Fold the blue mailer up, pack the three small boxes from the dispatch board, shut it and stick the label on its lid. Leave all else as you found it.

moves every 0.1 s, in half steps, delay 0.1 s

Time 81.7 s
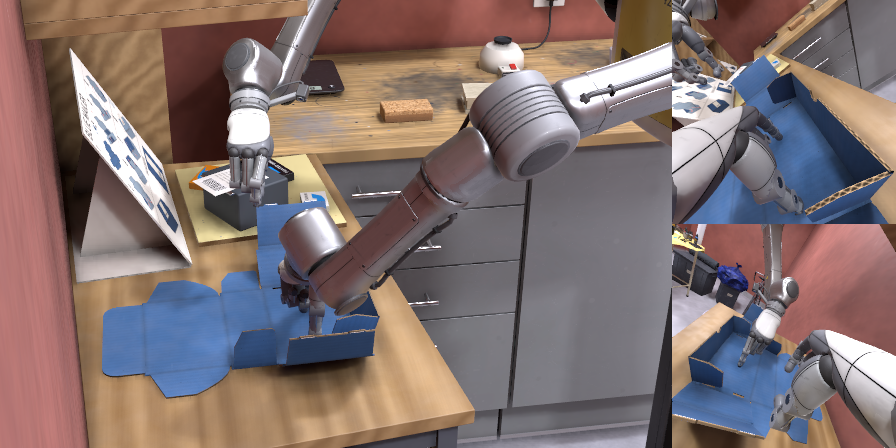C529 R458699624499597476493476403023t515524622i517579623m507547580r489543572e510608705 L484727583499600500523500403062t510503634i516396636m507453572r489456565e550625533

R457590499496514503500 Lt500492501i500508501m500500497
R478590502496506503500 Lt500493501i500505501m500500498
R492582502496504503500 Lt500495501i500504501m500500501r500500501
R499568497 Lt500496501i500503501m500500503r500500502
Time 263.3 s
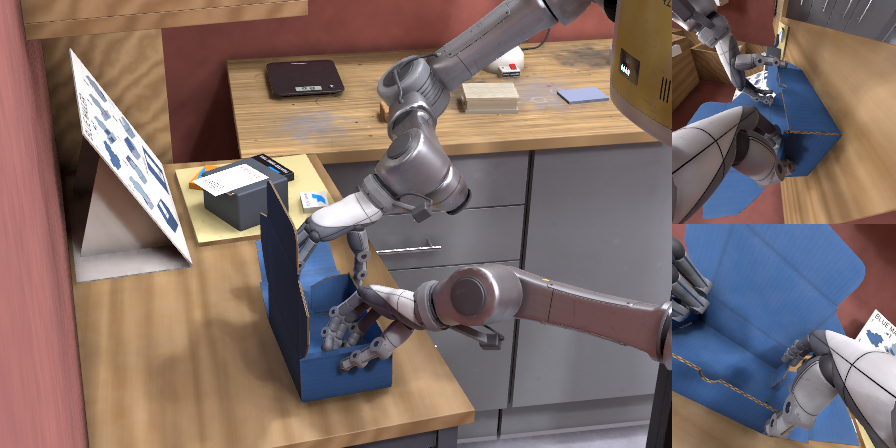C529 R490714592483598496404483479088t510499634i525601636m506605633r489596631e528674688 L497715543431570479540512409004t517458633i525439634m508436635r489437631e620672496

L500508500t501471486m498515493
L501508503t501471486
L501508503t501471486
L501508503t500470486r500503499
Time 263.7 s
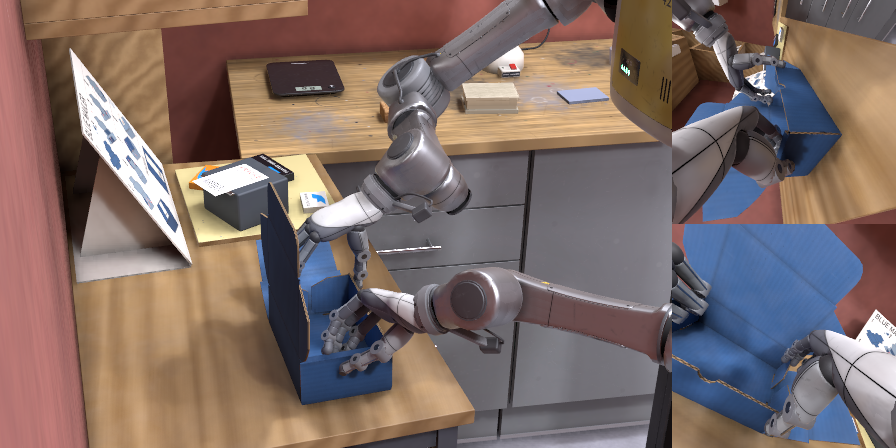C529 R490714592483598497404483479088t510499634i525601636m506605633r489596631e528674688 L497716543431570479540512409004t517458633i524440634m507437635r489437631e620673497

L499510502t500470486
L499514502t500470486
Ri500501500m500498502r500508500 L499518502t500470486
L499522502t500470486
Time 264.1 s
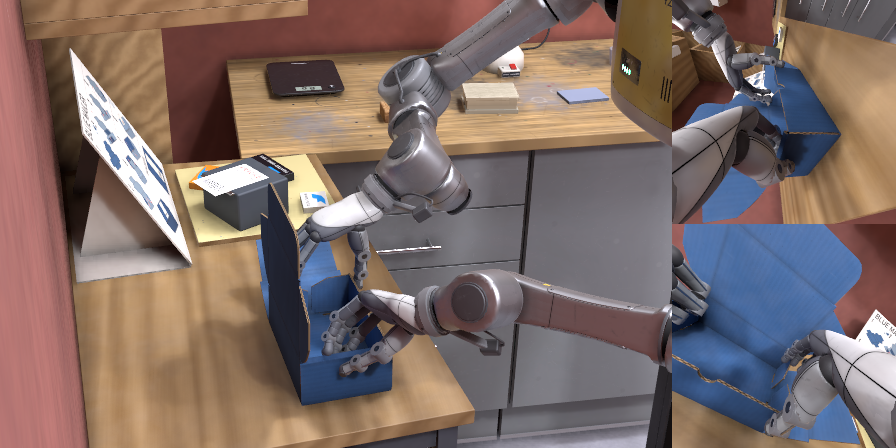C529 R490714592483598497404483479088t510499634i525601636m506606633r489597631e528674688 L497716543431569479539512409004t517458633i524440634m507437635r489437631e620673497

Ri500501500 L499524502t500470485i499512495m499515492
Rt500499500i500501500r500501500 Lt503469485i498515493m499511495
Rm500496503 Lt503469485
Lt503469485
Rm500495503 Lt503469485
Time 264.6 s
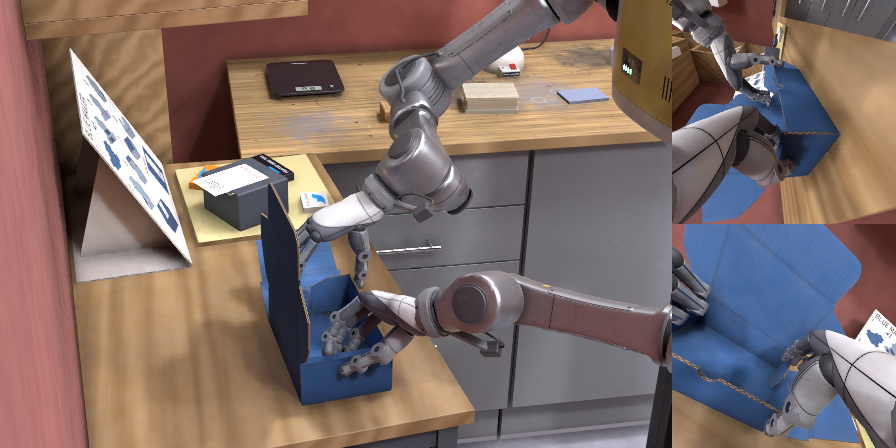C529 R490714592483598496404483479090t510498634i525603636m506606634r489604631e528674688 L497717543430568479539512409003t517458633i524440634m506437635r488437631e620673498

Lt503469485
R497502501500500500500m501494503 L497502501500500500500t503469485
Lt503469485
Rm500495502 Lt503470485m500512495
Rt500501500 Lt503470485
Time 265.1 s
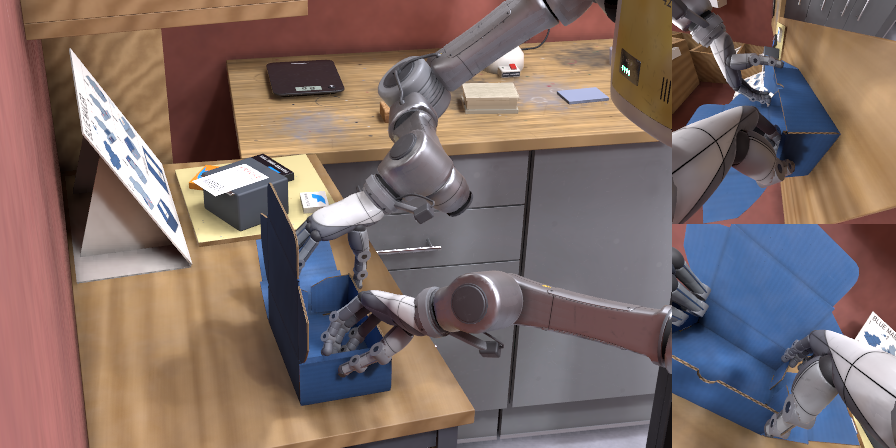C529 R489714592481598496404481479089t510498634i525603636m507603636r489604631e528674688 L497716543430568479539512409004t517458633i524440634m506437635r488437631e620673497

Lt503470485
Lt503470485
R502512505502500492500m500496500 L504510505501498498500t503470485
R503524506502500488500 L506524506502498496500t503470485
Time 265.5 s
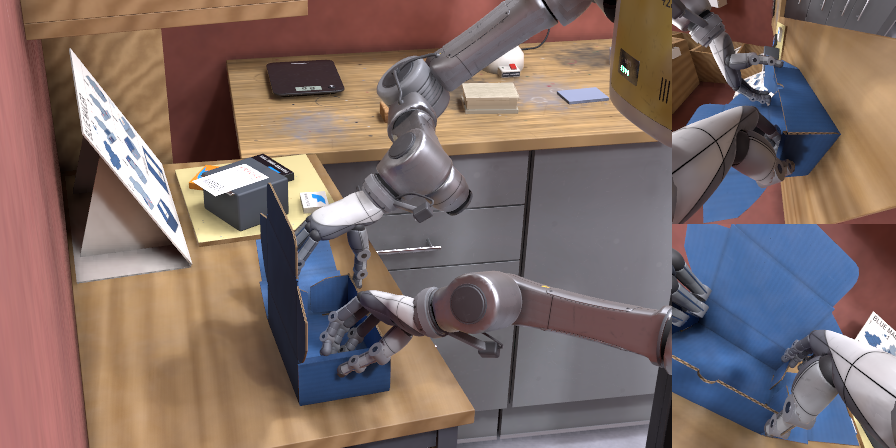C529 R489713592482598496404481479089t510498634i525603636m507603636r489604631e528674688 L497716543430568479539512409004t517458633i524440634m506437635r489437631e620673497

R505530507503500486500m500496500 L508528507t504470486
L508528507503498495500t503469485
Rm500492502 Lt504469485
Rm499490503 Lt504469485
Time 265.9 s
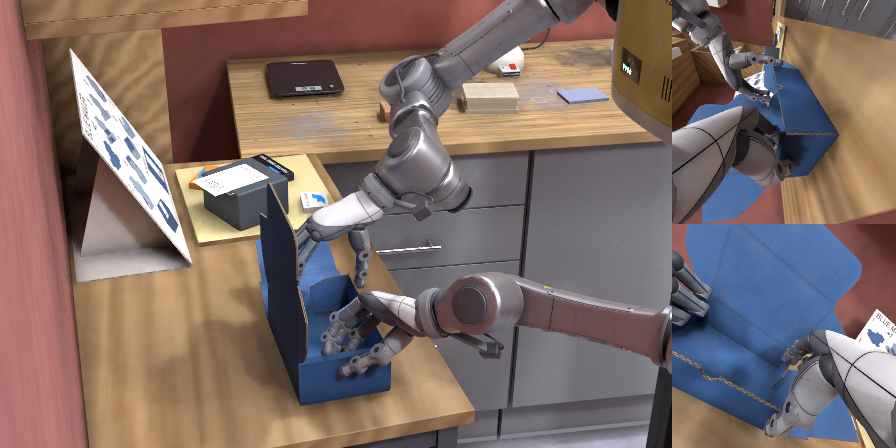C529 R490714592484599497404483479090t510499634i525603636m507608634r489604631e528674688 L497717543430568479539513409004t517459633i524441634m506437635r488437631e620674498

R499526506501500489500m499490503 Lt504469485
Rm499489503 Lt503470485i498514494m500511495
Rm500488504 Lt503474489i499511495m500510496r500503499
Lt502478491i499509497m500509497r500502499
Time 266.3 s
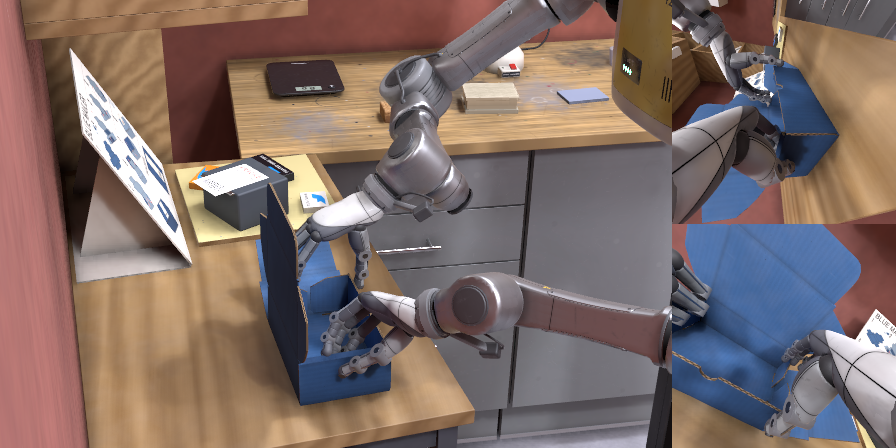C529 R490714592483598496404483479090t510499634i525603636m506607634r489604631e528675689 L497717543430568479539513409004t517459633i523440634m506437635r488437631e620674498

R500526504m500487504 Lt502480492i499508497m500508497
Rm499487503 L505526503t502481493i499507497r501501500
Rm499486503 L505528503t502482493i500506497m499507497r501501500
L504526502t502483494i500506498
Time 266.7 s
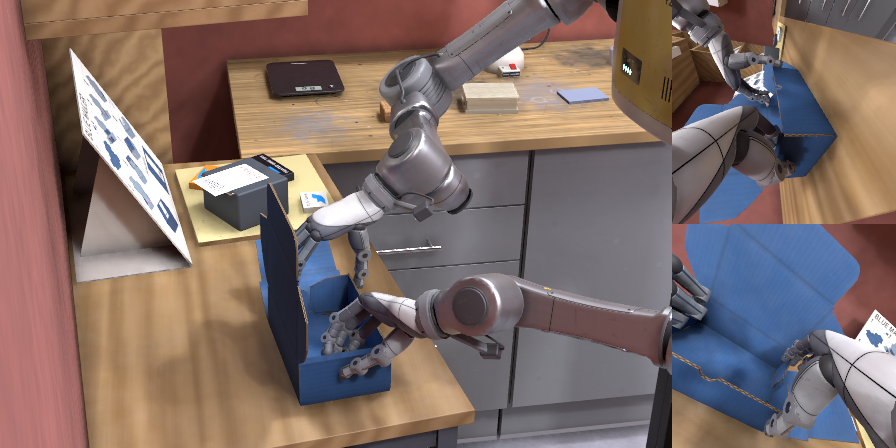C529 R490714592483598496404482479089t510499634i525603636m506606635r489604631e528675688 L498719543431569479540513409004t517460634i524441634m507437635r489434631e620675498

Rm500486503 L502520501t501483494i499505499m499506498r500504499
Rm500486503 L502520501t501484494m500506498
Rm500485503 L502516501t502484494i499505498
R502528505m499485502 Lt502484495
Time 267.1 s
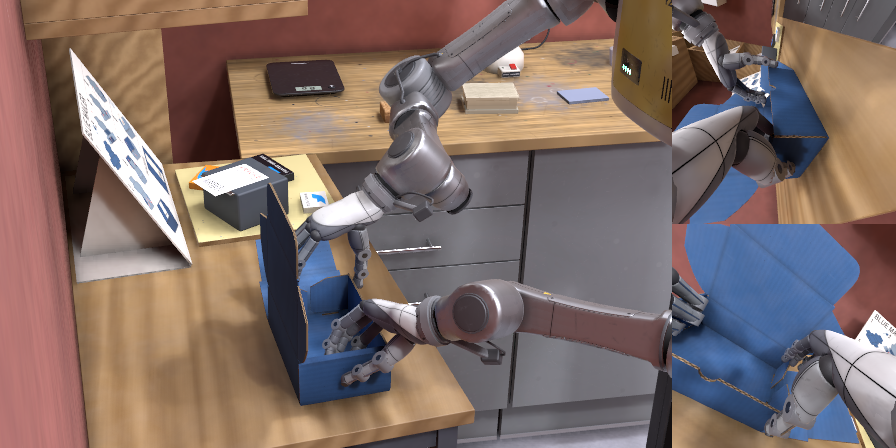C529 R490714592483598496404482479089t510499634i525603636m507606635r489604631e528674688 L498720544431569479540513409005t517460634i524441634m506437636r489434632e621675499

Lt501484495
Rm499484502 Lt502484494
Rt500499500i500502500m500486502r500502500 Lt502483494
Rt500497500i500503500m500488503r500503500 L499512502504504488500t502477491i499508497m500508497r500505498
L496512500509508475500t503477490i499509496
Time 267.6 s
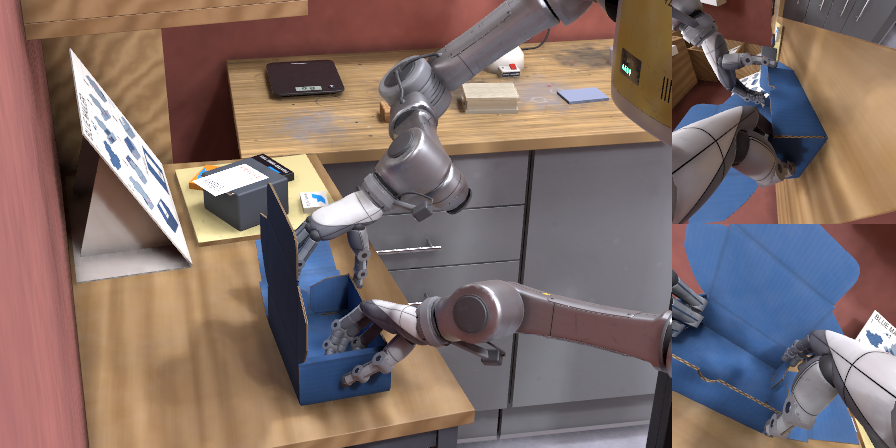C529 R490714592483598496404482479092t510497634i525605636m507605635r489606631e528674688 L498721544432571481539512409004t517460634i524441634m507438635r489434631e619673497

L493510501514510466500t503476490
L493512501513512464500t503476490r500503499
Rm499488502 L494512499513512464500t503476490m499506497
Rt500499500i500501500m500489502r500501500 L491514495512510461500t503476490e412396498
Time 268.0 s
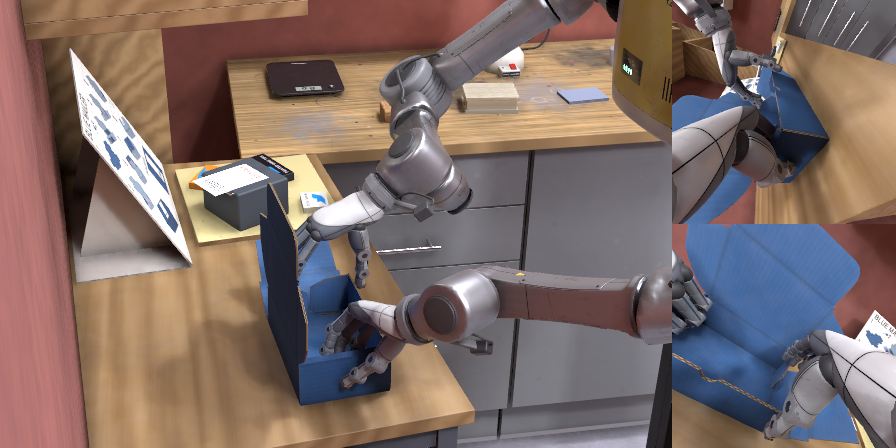C529 R490714592483598496404482479094t510496634i525606636m506606636r489607631e528674688 L497722543452587494533512406004t517459633i524440634m507438635r488435631e603648490

R503520506t500498500i500502500m500490502r500502500 L491514495512508461500t503477491e429440514
R508506507t500499500i500501500r500501500 L493512501513510464500t502478491i498510496m500507497e442480523
R509494505t500498500i500503500m499492502r500503500 L493512501513512464500t502478491i498511496
R512484504t500499500i500501500m499491501r500501500 L492512502513512464500t502478491
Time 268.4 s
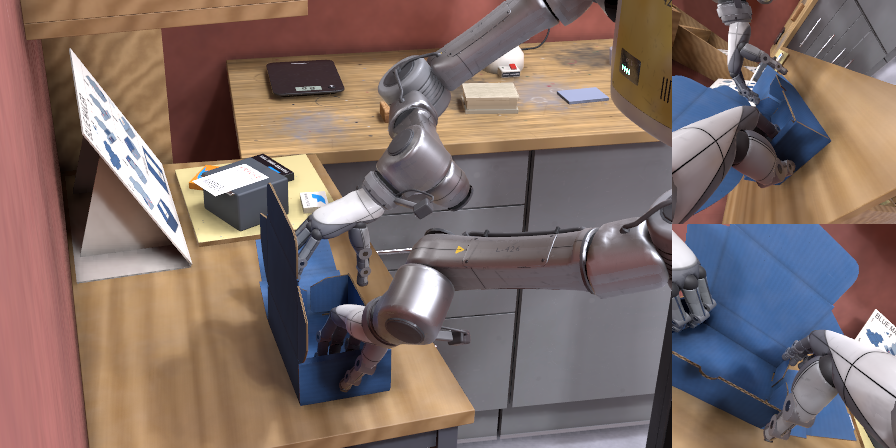C529 R491713593486599497403485479095t509494634i525609636m506601637r489609631e528674689 L497723543473596503529512405004t517458633i524439634m507438635r488436631e591640493

R513470498m500501499 L494512503513512464500t502478491i499511496m499508497
R513462489t500501500i499500500m500506498e489482483 L495512504512512465500t502479491
R511462483t500503500i500498500m501507498r500498500e487480474 L499512506509508475500t502479491
R511460479t500505501m500500499r500496500e488482471 L501512507504504488500t502479491m500507497
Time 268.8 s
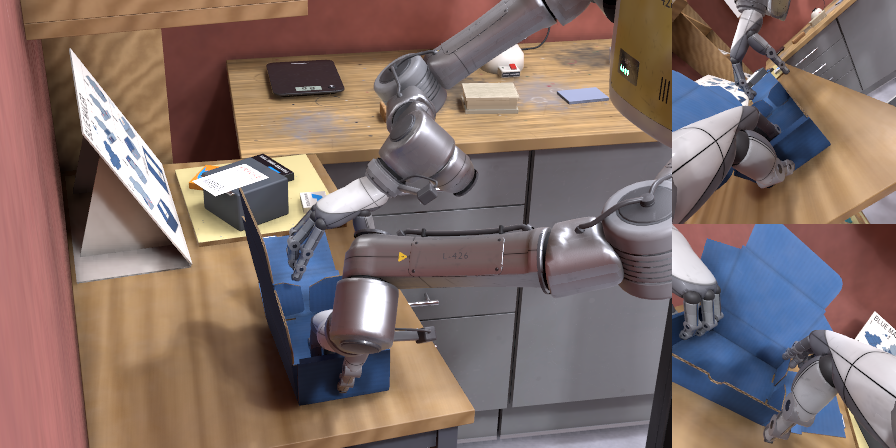C529 R493706591488599497403488479096t509494634i525609636m506605636r489609631e526671686 L496723543495599513524514404003t517458633i525438635m506438635r488437630e581643500

R512460477t500501500i500501500m500501500r500499500 L503510506500502496500t502479491
R511460476t500502500i500499500m500499500r500498500 Lt502479491
R512474482499498502500t500503500i500496500m500498500r500496500 Lt502479491
R515490490498494504500m500496500r500495500 Lt502479492
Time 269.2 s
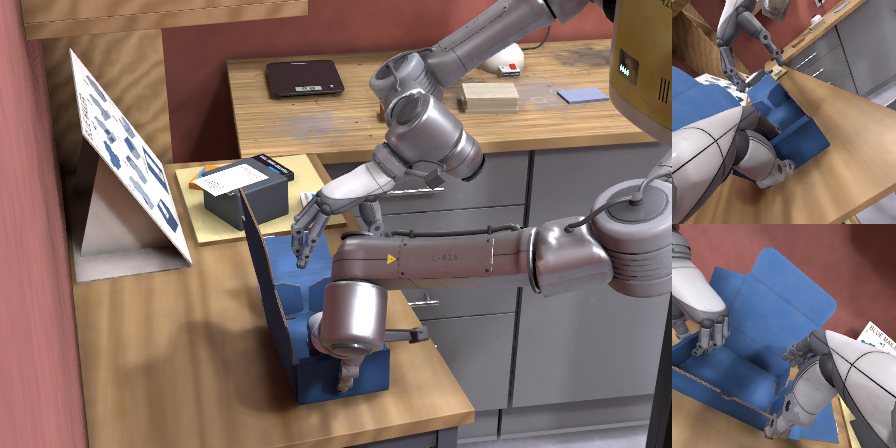C529 R496698585488599497403487478090t510498634i525605636m506604635r489605631e525669680 L496723543496599513524514404003t517458633i525438635m507438635r488437630e580643501

R517500493497490505500t501503500i500497500m500495500r500495500 Lt502479492
R517502493498490508500t501503500i500497500m500496500r500496500 Lt502479491
R515500492498490508500m500496500r500496500 Lt502479491
R516500491496490507500t501503500i500497500m500497500r500496500 Lt502479491i498512495
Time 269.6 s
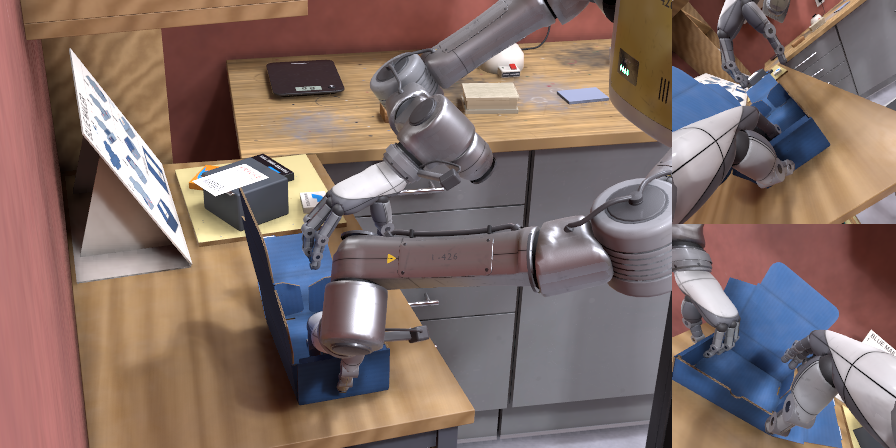C529 R499698583483598495406482471082t511502634i525601636m506598635r489599631e525670681 L496723543496599513524514404003t517458633i525438635m507438635r488437630e580643501

R515502492497490505500t501503500i500495500m500496500r500495500 Lt502479491
R515500492497490505500t501503500i500497500m500496500 Lt502479492
R516500491496492507500t501503500i500495500m500495500r500496500 Lt502479491
R516500491496492507500t501504500m500496500r500497500 Lt502479491
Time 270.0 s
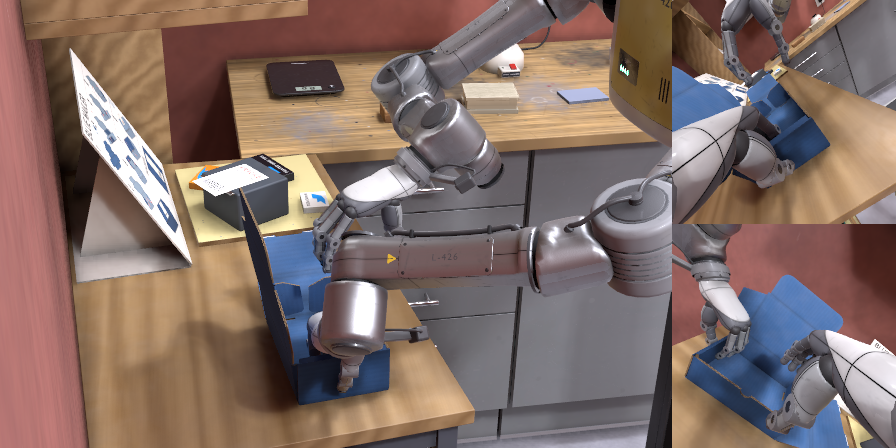C529 R502698581479597491409477465073t511506634i525597636m506593636r489594631e526671681 L496723543496599513524514404003t517458633i524438635m507438635r488437630e580643501

R516500491496490507500i500494500m500496500r500496500e498498504 Lt502479491
R515500492496490507500t501504500i500497500m500496500r500496500 Lt502479491
R514500492497490505500t501504500i500497500m500495500r500495500 Lt502479492
R515500490497490505500t501504500i500496500r500496500 Lt502479492
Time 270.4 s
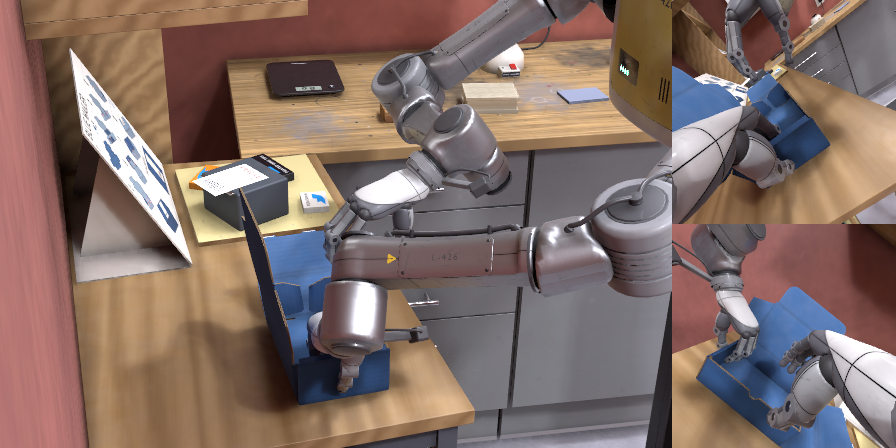C529 R506698577474596487414471459061t512511634i525591636m506587636r489587631e526671681 L496723543496599513524514404003t517458633i524438635m507438635r488437630e580643501

R514500487496490507500t501504500i500493500m500496500r500496500 Lt502479492
R512500486496490507500t501504500i500496500m500496500r500496500 Lt502479491
R511502483497492505500t501504500i500496500m500496500r500496500 Lt502479491
R511504479497492505500t501504500i500495500 Lt502479491
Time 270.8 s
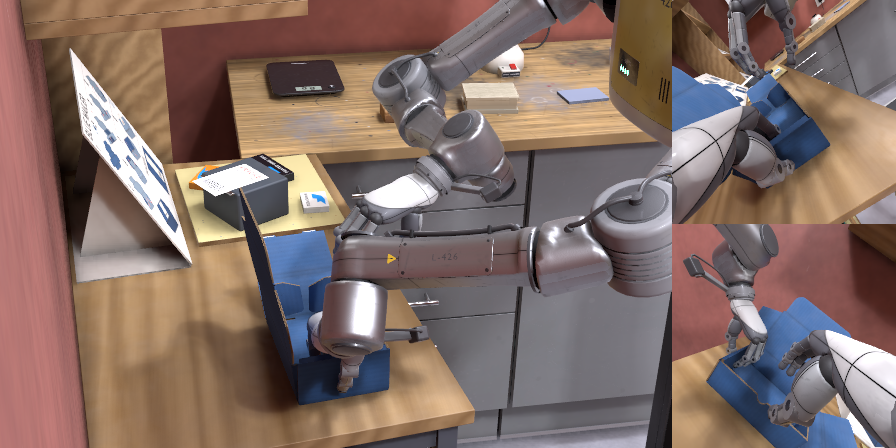C529 R508699574471594483418466454052t513515634i525586636m506582636r489583631e526671681 L496723543496599513524514404003t517458633i524438635m507438635r488437630e580643501

R518510455498494504500t501504500e505500462 Lt502479492
R522516426t500501500i500498500m500499500e512502427 Lt502479492i498513495
R522524417t500508499i500495499m500497499e519506419 Lt502479492
R515528426t500501500i500499500m501500500e521506432 Lt502479491r500500501
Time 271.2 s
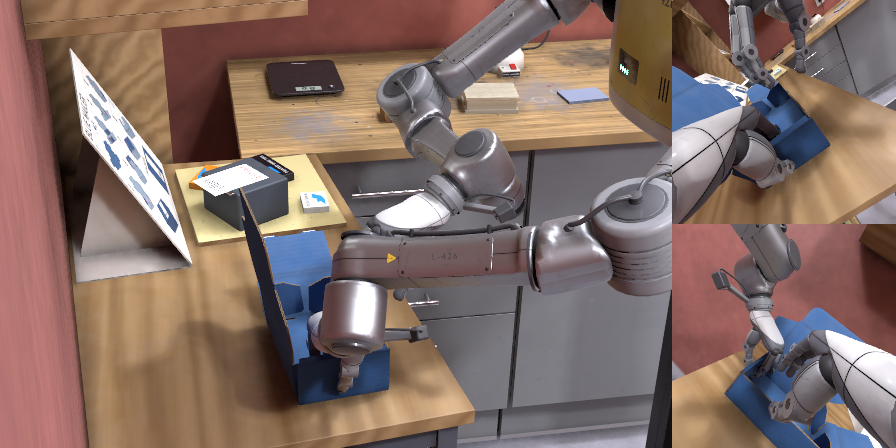C529 R512703558470594482419465452041t514522634i525579635m506580635r489582631e529672668 L496723543496599513524514404003t517458633i524438635m507438635r488437630e580643501

R508532456t500501500m500501500e520510459 Lt502479491
R503536486i500502500e514512487 Lt502479492r500501500
R501528503 Lt502479492r500503499
Lt502479492
